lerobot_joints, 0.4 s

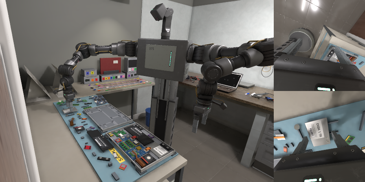R joints 85 68 -119 84 -57 2 -49, 433 -579 47, 0 0 -100, -42 -91 0, 80. L joints 106 51 -125 129 -66 -6 -122, 397 338 160, 0 0 -100, 97 -26 0, 110. Torso joints 823. Base. Camera 1182 363 570, -85 -42 -32, -46 89 5
{"right_j1.pos": 85.0, "right_j2.pos": 67.7, "right_j3.pos": -118.6, "right_j4.pos": 83.6, "right_j5.pos": -56.9, "right_j6.pos": 1.7, "right_j7.pos": -48.6, "right_grip.pos": 73, "left_j1.pos": 105.9, "left_j2.pos": 51.0, "left_j3.pos": -124.9, "left_j4.pos": 128.6, "left_j5.pos": -66.0, "left_j6.pos": -5.9, "left_j7.pos": -121.7, "left_grip.pos": 100, "t1.pos": 822.8, "forward.pos": 0.0, "left.pos": 0.0, "turn_left.pos": 0.0}

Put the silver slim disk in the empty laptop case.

{"right_j1.pos": 83.0, "right_j2.pos": 66.9, "right_j3.pos": -118.6, "right_j4.pos": 82.4, "right_j5.pos": -54.9, "right_j6.pos": 1.7, "right_j7.pos": -48.8, "right_grip.pos": 73, "left_j1.pos": 105.9, "left_j2.pos": 51.0, "left_j3.pos": -124.9, "left_j4.pos": 128.7, "left_j5.pos": -66.0, "left_j6.pos": -5.9, "left_j7.pos": -121.7, "left_grip.pos": 100, "t1.pos": 822.8, "forward.pos": 0.0, "left.pos": 0.0, "turn_left.pos": 0.0}
